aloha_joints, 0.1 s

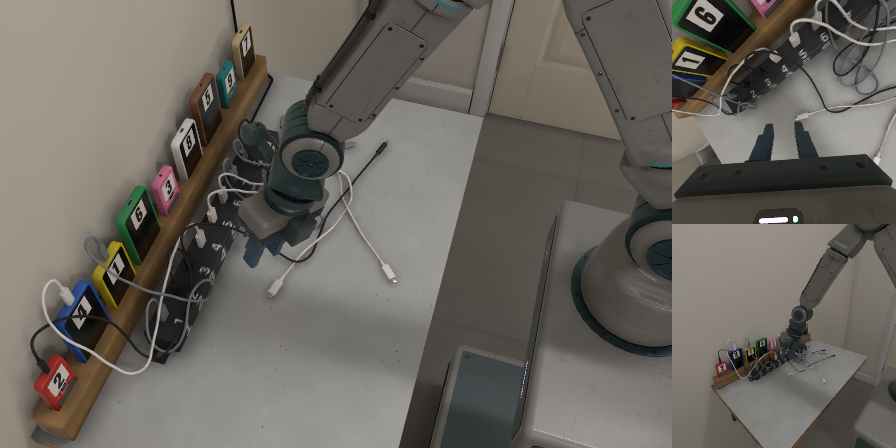R joints 9 28 17 124 -9 11 43, 536 71 115, 30 14 -94, -45 -85 -27, 29. Torso joints 523. Base. Camera 281 528 891, 18 -55 -81, -95 -31 -1
[0.152, 0.496, 0.295, 2.158, -0.154, 0.186, 0.750, 0.26, 0.523, 0.000, 0.000, 0.000]

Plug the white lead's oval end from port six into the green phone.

[0.251, 0.523, 0.382, 2.131, -0.074, 0.252, 0.755, 0.26, 0.523, 0.000, 0.000, 0.000]
